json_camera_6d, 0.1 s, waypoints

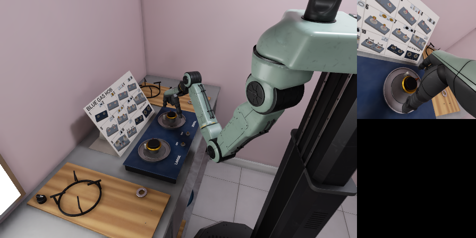R -36 -50 1265, -1 79 61, -66 -46 59, 79, tips 19 -11 148, 19 121 150, 8 52 89, -13 49 79. Base. Camera 865, 1 -80 -61
{"arm": {"position": [-0.036, -0.050, 1.265], "rotation": [-0.750, 0.395, -0.531, -0.662, -0.463, 0.589], "gripper": 0.079, "thumb": [0.019, -0.011, 0.148], "index": [0.019, 0.121, 0.150], "middle": [0.008, 0.052, 0.089], "ring": [-0.013, 0.049, 0.079]}, "base": [0.000, 0.000, 0.000]}

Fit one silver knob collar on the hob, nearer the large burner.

{"arm": {"position": [-0.036, -0.050, 1.265], "rotation": [-0.751, 0.394, -0.529, -0.660, -0.463, 0.592], "gripper": 0.081, "thumb": [0.019, -0.013, 0.147], "index": [0.019, 0.125, 0.148], "middle": [0.008, 0.052, 0.089], "ring": [-0.013, 0.049, 0.080]}, "base": [0.000, 0.000, 0.000]}
